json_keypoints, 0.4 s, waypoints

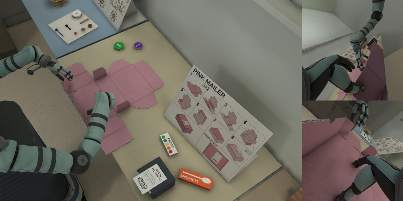R 509 -47 12, 2 3 -100, 23 97 3, 81, tips 13 -12 102, 18 89 104, 3 89 104. L 421 135 81, 32 -49 -81, -44 68 -58, 46, tips 13 -9 105, 18 -67 105, 4 -68 105. Base. Camera 289 -826 1207, 30 47 -83, 84 -54 0
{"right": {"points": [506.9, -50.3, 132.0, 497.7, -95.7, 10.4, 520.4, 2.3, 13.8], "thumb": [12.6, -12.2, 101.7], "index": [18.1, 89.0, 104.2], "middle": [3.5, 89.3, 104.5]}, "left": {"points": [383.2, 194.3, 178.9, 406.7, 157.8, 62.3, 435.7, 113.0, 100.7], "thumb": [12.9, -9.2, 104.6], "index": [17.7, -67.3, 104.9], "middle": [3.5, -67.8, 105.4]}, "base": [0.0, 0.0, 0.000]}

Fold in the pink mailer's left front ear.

{"right": {"points": [508.1, -50.1, 116.5, 498.0, -93.1, -4.4, 519.0, -2.6, -2.6], "thumb": [15.2, -4.6, 102.9], "index": [18.1, 89.2, 104.1], "middle": [3.4, 85.3, 106.6]}, "left": {"points": [420.5, 139.2, 178.7, 429.3, 115.6, 57.1, 447.8, 61.4, 85.8], "thumb": [12.2, -11.4, 104.6], "index": [17.6, -66.9, 105.1], "middle": [3.4, -68.3, 105.4]}, "base": [-0.2, 0.0, 0.000]}
